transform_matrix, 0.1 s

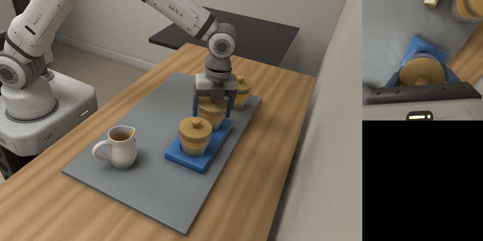R 617 198 883, 0 0 -100, 82 58 0, 87. Camera 856 -452 1394, -36 69 -62, 86 50 6
matrix: -0.576 0.818 -0.002 0.617 0.818 0.576 -0.003 0.198 -0.001 -0.004 -1.000 0.883; gripper: 0.087

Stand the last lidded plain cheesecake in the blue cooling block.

matrix: -0.576 0.817 -0.002 0.617 0.817 0.576 -0.003 0.199 -0.001 -0.003 -1.000 0.875; gripper: 0.077
